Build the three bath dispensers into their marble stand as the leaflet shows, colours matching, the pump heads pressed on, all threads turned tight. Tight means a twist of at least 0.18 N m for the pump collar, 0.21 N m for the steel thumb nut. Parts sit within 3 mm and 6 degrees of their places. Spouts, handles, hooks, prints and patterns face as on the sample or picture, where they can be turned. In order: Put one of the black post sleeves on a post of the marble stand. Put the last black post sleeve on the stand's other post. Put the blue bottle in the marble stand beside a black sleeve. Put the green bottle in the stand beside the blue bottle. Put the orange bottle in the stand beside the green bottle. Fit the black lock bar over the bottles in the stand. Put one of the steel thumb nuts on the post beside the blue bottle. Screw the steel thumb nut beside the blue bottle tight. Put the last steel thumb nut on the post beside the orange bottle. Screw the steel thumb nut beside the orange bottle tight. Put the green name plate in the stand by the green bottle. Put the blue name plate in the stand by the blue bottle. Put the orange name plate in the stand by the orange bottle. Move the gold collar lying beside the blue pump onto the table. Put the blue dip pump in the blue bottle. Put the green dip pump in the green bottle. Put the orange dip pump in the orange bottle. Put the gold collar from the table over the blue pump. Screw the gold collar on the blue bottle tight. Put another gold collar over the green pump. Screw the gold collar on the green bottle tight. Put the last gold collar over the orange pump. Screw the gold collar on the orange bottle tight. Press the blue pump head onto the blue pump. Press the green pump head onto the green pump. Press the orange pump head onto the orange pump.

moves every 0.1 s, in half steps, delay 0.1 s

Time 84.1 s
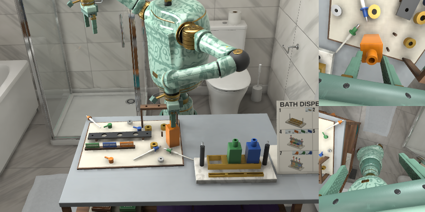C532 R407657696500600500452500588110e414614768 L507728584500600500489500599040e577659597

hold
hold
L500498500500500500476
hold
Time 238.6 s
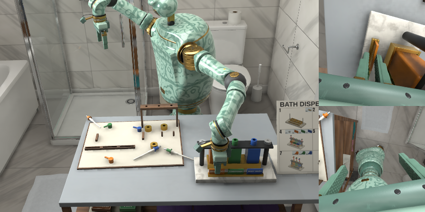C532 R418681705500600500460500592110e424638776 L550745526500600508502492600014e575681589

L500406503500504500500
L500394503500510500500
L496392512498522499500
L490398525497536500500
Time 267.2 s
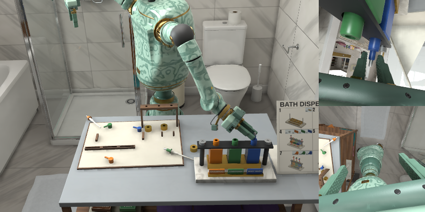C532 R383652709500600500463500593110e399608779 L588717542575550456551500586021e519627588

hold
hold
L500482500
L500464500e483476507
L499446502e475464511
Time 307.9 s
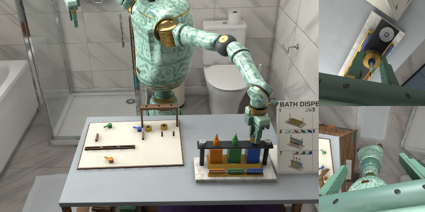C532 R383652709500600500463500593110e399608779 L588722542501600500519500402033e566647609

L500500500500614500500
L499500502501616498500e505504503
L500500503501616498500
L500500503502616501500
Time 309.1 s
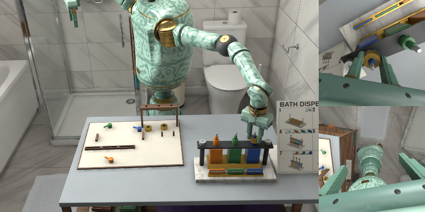C532 R383652709500600500463500593110e399608779 L587722542500600499430501571033e567648610

L502500504501616498500
L502500504501616498500
L502500504501618498500
L503500502503610500500e497508498
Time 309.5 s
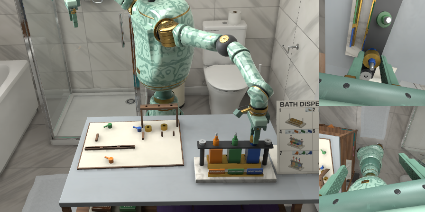C532 R383652709500600500463500593110e399608779 L587722542499600499508501600033e567647610

L503500502503572500500
L503500502500530500500
hold
hold
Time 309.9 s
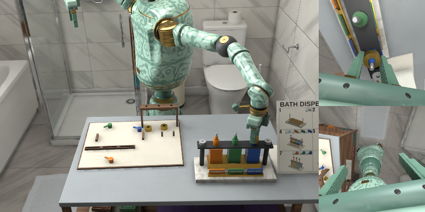C532 R383652709500600500463500593110e399608779 L587722542499600500549501587033e567648609

L503500502500452500510
L503500502500406500509
L502500501500384500500
L500498500500384500500
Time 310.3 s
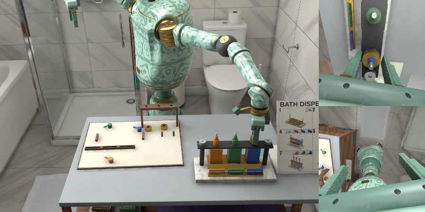C532 R383652709500600500463500593110e399608779 L588722543499600500508500600042e567648609

L498498499500386500500e500502503
L499498502500386500500
L500498500500384500500
L502498501501386498500
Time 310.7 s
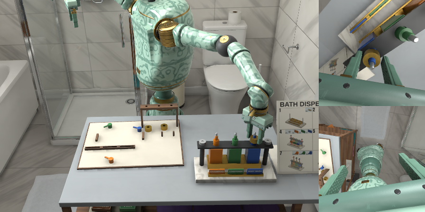C532 R383652709500600500463500593110e399608779 L588722543500600500431500572042e567648610

L500500500500386500500
L500500500498386499500e503502502
L500500500498386499500
L500498500500386500500
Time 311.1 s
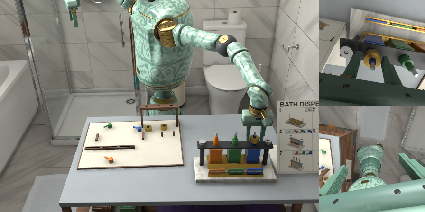C532 R383652709500600500463500593110e399608779 L588722542500600500400500496042e567647609

L502498501500386500500
L499498502500386500500
L499500502500388500500e502506501
L500500500500386500500
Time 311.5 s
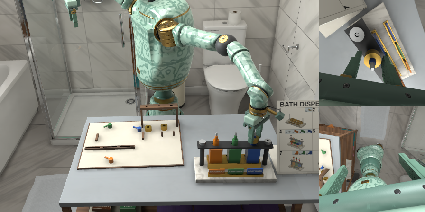C532 R383652709500600500463500593110e399608779 L588722543500600501436501423042e566647609

L502498501498386499500
L502498501498384499500
L500498500500386500500
L500500500500388500500
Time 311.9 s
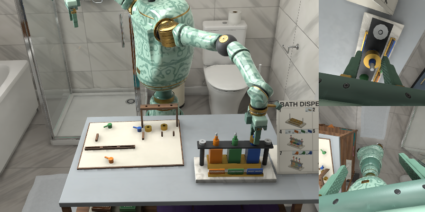C532 R383652709500600500463500593110e399608779 L588722543501600500504500400042e567647609

L500500500500386500500e500504503
L499500502500384500500
L499498502500386500500
L500498500498402499486
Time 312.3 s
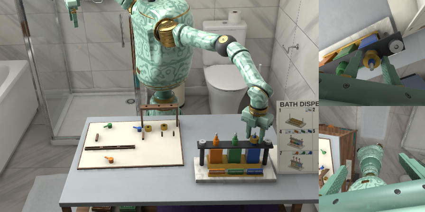C532 R383652709500600500463500593110e399608779 L588722543500600501583500444042e566647609

L500500500498478499500
L502500501500562500500
L502500501502606501500
L500500500502616501492
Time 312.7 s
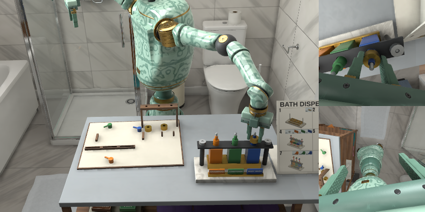C532 R383652709500600500463500593110e399608779 L588722543500600500582500443033e566647609

L499500502500614500500e505504503
L499500502500612500500
L500500503502616501500
L500500503502616501500
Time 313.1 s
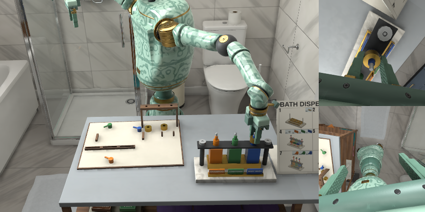C532 R383652708500600500463500593110e399608779 L588722542500600500522500403033e566647609

L500500503502614501500
L499500504503614500500e502506501
L499500504503616500500
L499500504503616500500
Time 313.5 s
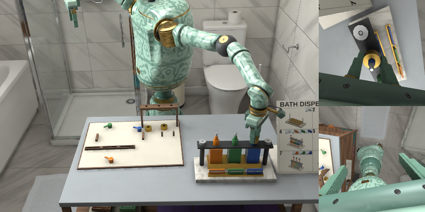C532 R383652708500600500463500593110e399608779 L588722542500600500434500425033e566647609

L499500504503614500500
L501500506503614500500
L501500506501612498500
L501500506501614498500
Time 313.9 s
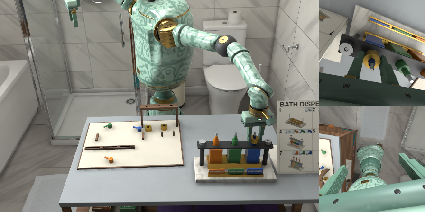C532 R383652708500600500463500593110e399609779 L588722542500600500400500499033e566648609

L502500504503616500500e500508500
L502500504503616500500
L502500504500614500500
L502500504500614500500
